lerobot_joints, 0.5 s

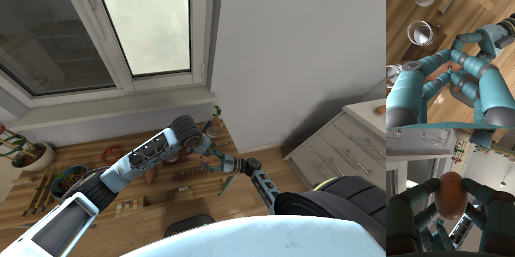R joints -22 15 7 91 113 -72 143, 373 -152 181, 44 90 0, -86 42 -30, 25, tips 19 -21 131, 19 21 131, -19 22 130, -19 -20 130. L joints 46 2 -66 104 37 -92 113, 385 -141 292, 23 -36 -90, -84 -54 0, 0, tips 18 6 131, 19 -6 132, -19 -7 130, -19 7 130. Torso joints 832. Base. Camera 126 -22 766, 60 -17 -78, -27 -96 0
{"right_j1.pos": -21.7, "right_j2.pos": 14.5, "right_j3.pos": 6.9, "right_j4.pos": 91.3, "right_j5.pos": 113.3, "right_j6.pos": -71.7, "right_j7.pos": 143.1, "right_grip.pos": 22, "right_thumb_x.pos": 19.0, "right_thumb_y.pos": -20.5, "right_thumb_z.pos": 130.6, "right_index_x.pos": 18.6, "right_index_y.pos": 20.7, "right_index_z.pos": 130.5, "right_middle_x.pos": -18.6, "right_middle_y.pos": 21.5, "right_middle_z.pos": 130.0, "right_ring_x.pos": -18.6, "right_ring_y.pos": -20.4, "right_ring_z.pos": 130.4, "left_j1.pos": 46.2, "left_j2.pos": 1.7, "left_j3.pos": -66.4, "left_j4.pos": 104.0, "left_j5.pos": 37.2, "left_j6.pos": -92.0, "left_j7.pos": 112.5, "left_grip.pos": 0, "left_thumb_x.pos": 18.3, "left_thumb_y.pos": 6.5, "left_thumb_z.pos": 131.2, "left_index_x.pos": 18.6, "left_index_y.pos": -5.7, "left_index_z.pos": 131.7, "left_middle_x.pos": -18.6, "left_middle_y.pos": -6.6, "left_middle_z.pos": 129.7, "left_ring_x.pos": -18.6, "left_ring_y.pos": 6.8, "left_ring_z.pos": 129.7, "t1.pos": 832.1, "forward.pos": 0.0, "left.pos": 0.0, "turn_left.pos": 0.0}

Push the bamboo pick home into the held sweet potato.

{"right_j1.pos": -21.7, "right_j2.pos": 14.5, "right_j3.pos": 6.9, "right_j4.pos": 91.4, "right_j5.pos": 113.3, "right_j6.pos": -71.8, "right_j7.pos": 143.0, "right_grip.pos": 9, "right_thumb_x.pos": 17.9, "right_thumb_y.pos": -4.1, "right_thumb_z.pos": 124.6, "right_index_x.pos": 20.6, "right_index_y.pos": -7.0, "right_index_z.pos": 117.5, "right_middle_x.pos": -16.6, "right_middle_y.pos": -7.6, "right_middle_z.pos": 115.2, "right_ring_x.pos": -16.6, "right_ring_y.pos": 8.0, "right_ring_z.pos": 116.4, "left_j1.pos": 46.4, "left_j2.pos": 2.0, "left_j3.pos": -65.8, "left_j4.pos": 105.4, "left_j5.pos": 37.7, "left_j6.pos": -93.3, "left_j7.pos": 112.9, "left_grip.pos": 0, "left_thumb_x.pos": 18.3, "left_thumb_y.pos": 3.4, "left_thumb_z.pos": 129.2, "left_index_x.pos": 18.6, "left_index_y.pos": -0.8, "left_index_z.pos": 128.5, "left_middle_x.pos": -18.6, "left_middle_y.pos": -3.9, "left_middle_z.pos": 128.7, "left_ring_x.pos": -18.6, "left_ring_y.pos": 4.0, "left_ring_z.pos": 128.7, "t1.pos": 832.2, "forward.pos": 0.0, "left.pos": 0.0, "turn_left.pos": 0.0}
